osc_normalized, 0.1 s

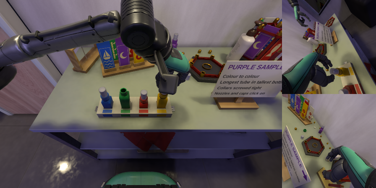R 539 -526 1050, -1 0 -100, 87 49 0, 38, tips 15 20 124, 23 73 125, 6 73 125, -10 40 66, -21 39 60. L 415 -81 958, 21 9 -97, -29 96 3, 24, tips 15 -26 124, 24 -66 126, 6 -66 125, -10 -43 57, -22 -41 51. Base. Head 0 40. Camera 170 0 1220, 61 0 -79, 0 -100 0

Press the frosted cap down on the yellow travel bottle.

[0.000, 0.000, 0.000, 0.000, 0.000, 0.000, 0.20, 0.000, 0.000, 0.000, 0.000, 0.000, 0.000, 0.000, 0.000, 0.000, 0.000, 0.000, 0.000, 0.000, 0.000, 0.000, 0.004, 0.000, 0.005, 0.000, 0.000, 0.000, 0.29, -0.001, -0.006, 0.000, 0.000, 0.000, 0.000, 0.000, 0.000, 0.000, 0.000, 0.008, 0.021, 0.006, 0.008, 0.021, 0.000, 0.000, 0.000, 0.000, 0.000]
